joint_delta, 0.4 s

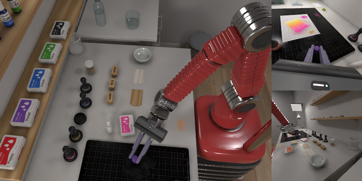R joints -14 10 142 110 37 -147, 448 269 41, 40 69 -61, 87 -50 0, 24. Camera 413 553 975, 6 -55 -83, -100 -9 -1

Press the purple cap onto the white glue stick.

R502412478349478684476
